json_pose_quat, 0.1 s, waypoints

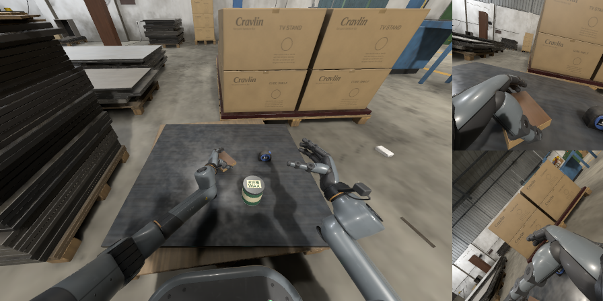R 481 -274 437, 70 72 3, 72 -70 5, 96, tips 17 -13 122, 29 106 124, 6 107 125, -18 107 121. L 701 -56 193, 39 -68 -62, -92 -36 -18, 96, tips 16 0 123, 30 -115 118, 6 -117 119, -19 -116 117. Camera 143 -7 778, 73 -6 -68, -8 -100 0
{"right": {"position": [0.481, -0.274, 0.437], "rotation": [0.262, -0.636, -0.289, -0.666], "gripper": 0.096, "thumb": [0.017, -0.013, 0.122], "index": [0.029, 0.106, 0.124], "middle": [0.006, 0.107, 0.125], "ring": [-0.018, 0.107, 0.121]}, "left": {"position": [0.701, -0.056, 0.193], "rotation": [0.173, 0.721, -0.539, 0.400], "gripper": 0.096, "thumb": [0.016, 0.000, 0.123], "index": [0.030, -0.115, 0.118], "middle": [0.006, -0.117, 0.119], "ring": [-0.019, -0.116, 0.117]}}

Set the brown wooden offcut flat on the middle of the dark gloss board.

{"right": {"position": [0.481, -0.274, 0.438], "rotation": [0.262, -0.635, -0.289, -0.667]}, "left": {"position": [0.720, -0.071, 0.164], "rotation": [0.175, 0.716, -0.546, 0.399], "gripper": 0.085, "thumb": [0.012, -0.023, 0.121], "ring": [-0.016, -0.095, 0.124]}}
